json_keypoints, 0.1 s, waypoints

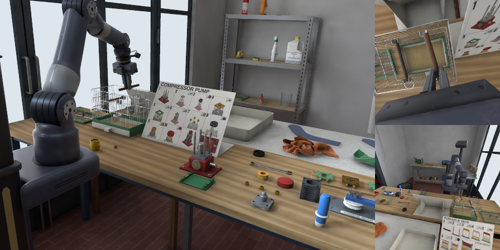R 583 151 1063, 21 1 -98, 10 -99 1, 11. Base. Camera -556 -877 1362, 82 49 -30, 52 -85 4
{"arm": {"points": [558.3, 149.8, 1180.8, 581.8, 166.3, 1063.2, 584.8, 135.7, 1063.6]}, "base": [0.0, 0.0, 0.000]}

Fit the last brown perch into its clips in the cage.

{"arm": {"points": [581.9, 178.7, 1174.5, 607.3, 188.4, 1057.2, 607.6, 168.4, 1057.3]}, "base": [0.3, 0.4, 0.000]}
